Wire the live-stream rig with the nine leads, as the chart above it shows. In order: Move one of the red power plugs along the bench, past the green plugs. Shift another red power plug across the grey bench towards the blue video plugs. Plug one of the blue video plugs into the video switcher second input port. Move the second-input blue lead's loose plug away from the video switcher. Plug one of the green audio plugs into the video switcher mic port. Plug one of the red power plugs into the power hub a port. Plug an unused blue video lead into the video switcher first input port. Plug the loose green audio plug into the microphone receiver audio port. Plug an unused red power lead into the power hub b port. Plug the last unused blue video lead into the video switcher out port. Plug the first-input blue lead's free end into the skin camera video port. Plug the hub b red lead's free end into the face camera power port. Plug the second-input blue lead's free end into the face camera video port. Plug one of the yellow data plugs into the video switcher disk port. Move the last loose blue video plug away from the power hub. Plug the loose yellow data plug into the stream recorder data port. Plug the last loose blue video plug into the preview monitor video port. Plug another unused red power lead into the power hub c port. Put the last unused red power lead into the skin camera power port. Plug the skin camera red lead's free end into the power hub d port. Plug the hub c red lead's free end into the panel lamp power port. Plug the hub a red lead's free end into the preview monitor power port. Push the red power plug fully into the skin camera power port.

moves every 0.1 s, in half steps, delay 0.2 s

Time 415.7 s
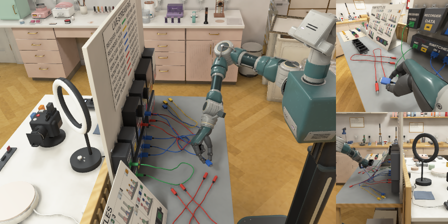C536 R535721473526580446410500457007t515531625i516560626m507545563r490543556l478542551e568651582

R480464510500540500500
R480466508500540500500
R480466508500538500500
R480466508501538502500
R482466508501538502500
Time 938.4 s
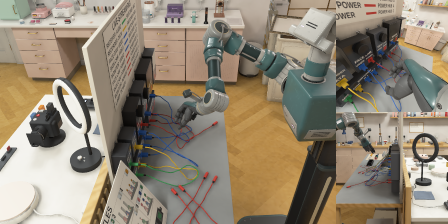C536 R507683486448585490485503599030t515524624i523570625m506569625r490540566l478539559e549611538

hold
hold
hold
hold
Rt500499501i500501501
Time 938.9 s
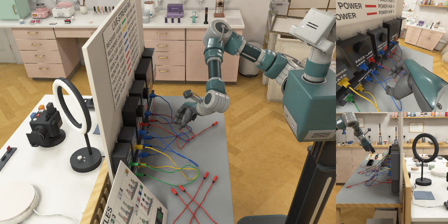C536 R507683485448585490485502599030t515524624i523570625m506569625r490540566l478539559e549611537

Rt499493502i499509502m499492495
Rt499480502i496522502m499481480
Rt500470500i494530499m500475462
Rt501471497i494526496m501483461
Ri495515496m501494471
Rm501499489
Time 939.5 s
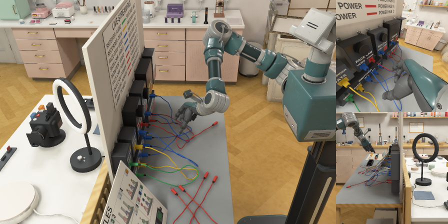C536 R507683485448585490485502599055t515501626i519596627m505546596r490540566l478539559e549611537

Rt500497499m500500494
Rm500500497
hold
hold
hold
hold
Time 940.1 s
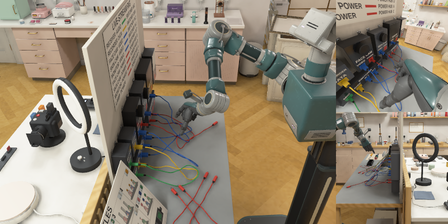C536 R507683485448585490485502599072t515488623i515606624m506544574r490540566l478539559e549611537

hold
R503500497500502500500t500503501i500497501
R509508490500510500500t500511502i500488502
R514516481500522500500t500516501i500483500e490500454
R519520473503530501500t500514498i500485496e491494432
R526518468503536501500t500510493i500489489e489504427
R529518466500538500500t500510487i501489484
R532518467500540500500t500510485i501490487
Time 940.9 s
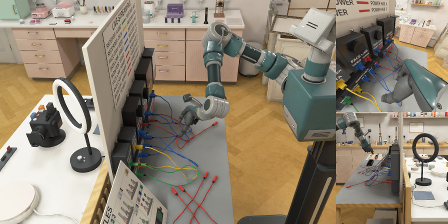C536 R509686482447585498499502600048t515503624i515589624m506544574r490540566l478539559e547611528

R534522466500540500500t501510488i501490493
R537528463500538500500t501512493i501492498e492528438
R537532463500538500500t500504498i500498499m500500499e487544449
R539534464502538499500t500502500i500498500m500500499e480572463
R540536466502538499500t500501500i500498500m500500501e480584472
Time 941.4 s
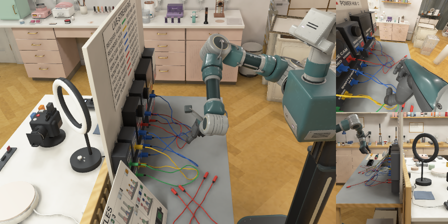C536 R518692474450585517535502594024t516518607i517572608m506544574r490540566l478539559e544617512

R538538467500538500500t500502500m500500501
R540538466500538500500t500503500
R541538463500538500500t501504499i501496499m500500499
R539538464500538500500t501509497i501491497m500500497r500500497l501501498
R536538466500538500500t500500499i500499500m500500499r500501500l501500500
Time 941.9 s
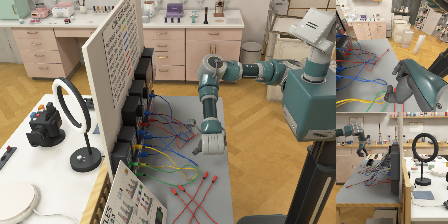C536 R528701466459585534565501576019t516522607i517569608m506544575r490540566l478539559e541634502

R534538468500538500500t500498501i499504501m500500501r500500501e502554480
R534538468500540500500e501560482
R532540467500540500500l500500501e505566485
R530542468498538501500e505566487
R529548471497536499500e508570492
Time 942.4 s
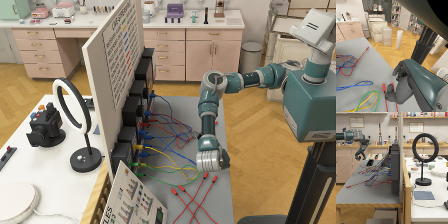C536 R538712457474584547588500547016t517525606i517569607m506543574r490540566l479539559e542647494

R525552477500534500500e511574495
R516556491500524500500e512572502
R507554506500512500500e509552507
R502534510e505526507
R502512506
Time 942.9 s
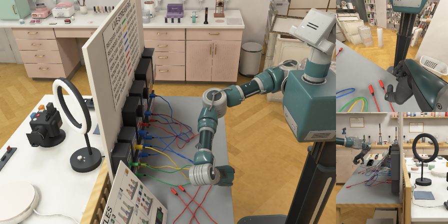C536 R545725451490584553598500518017t517524607i517570607m506543574r490540566l479539560e544665493

hold
hold
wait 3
R501498502
hold
hold
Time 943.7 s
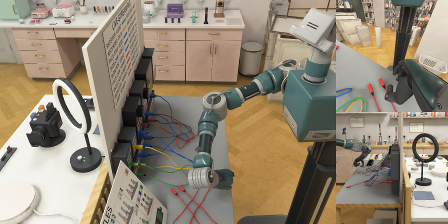C536 R545729452491585553599500516017t517524607i517570607m506543574r490540566l479539560e545669494

hold
R500516522500502500500
R497534540e498528538
R496548547500504500500e502542542
R497550540e505538533
R498544522
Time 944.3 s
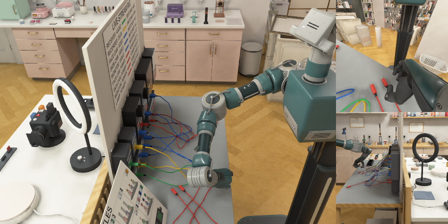C536 R545732455492584553599500516017t517524607i517570607m506543574r490540566l479539560e544671498

R500534506
R504520498
hold
hold
hold
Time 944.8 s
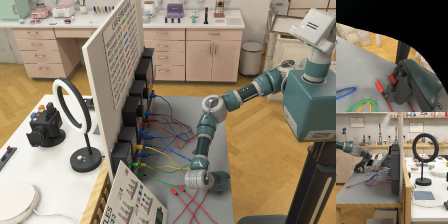C536 R544743462492585553599500514018t518524606i517570607m506543574r490540566l479539560e545677502

R503500503507500501500t499505500i500495500
R503496503512500502500
R505496502512500502500
Ri500495500
Rt500501500
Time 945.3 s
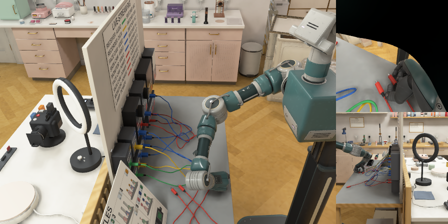C536 R544742462492582556599500514013t517527606i517566607m506543574r490540566l479539560e546677500

Rt500502500i500495500
Rt501503500i501495500
R502500499500500500500t501504500i501495500
Rt500504500i500495500
Rt500504498i500496498r500500499
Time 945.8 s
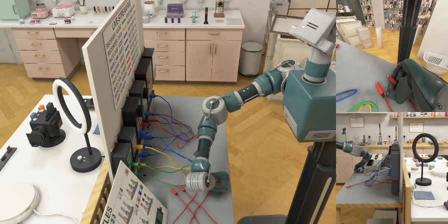C536 R544742462492581558599500514007t517530607i518561608m506543574r490540566l479539560e546678500

Rt502514492i503487491m500500497r500500497l500500498
Rt502519488i504482486
Rt502519489i504481488m500500497r500500497l501500497
Rt502519489m500500497r500500497l501501497
Rm500500497r500500497
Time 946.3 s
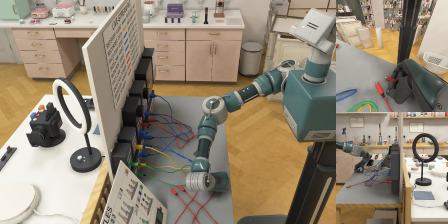C536 R544742462492581558599500514001t518534605i518557607m506544572r490540564l479539558e546678500

R501496502t502520487i504480485m500500497r500500497l500500498
R501492502t503523484i505478482m500500497r500500497l500500498
R503484501t502519488i504481486m500500497l500500498
R502466499t502515491i503484489m500500497r500501497l500501498
R501446502t501512493i502487492m500500497l500501498
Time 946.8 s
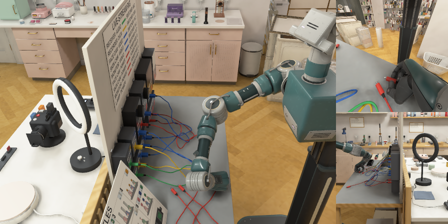C536 R544742462492581558599500514000t518535606i519557608m506544568r490540560l479540555e546677500

R496428517499494503500m500500497l500501498
R490418534500490504500m500501498r499501499
R486414549498484505500t502513492i499486490l500501499e474402548
R481418560496480506500t503516490i498483488m500501499r499501499e479382550
R478424568497478508500t504519487i500481485r500502499
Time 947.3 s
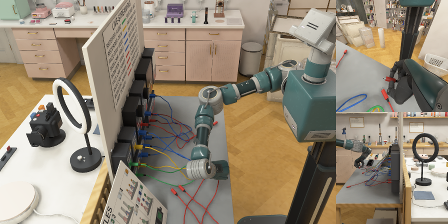C536 R543726466488581557598502518001t517535606i523557609m506544563r490541557l478541551e541666506

R475432575497476508500t504521485i503479483e500374548
R474444582497474508500t504524483i504477481e510374550
R471450588495472509500t504526481i505475479e517406571
R470458590492470508500t504524483i505476481e522432584
R467460592492470508500t504522485i505478483e530428583
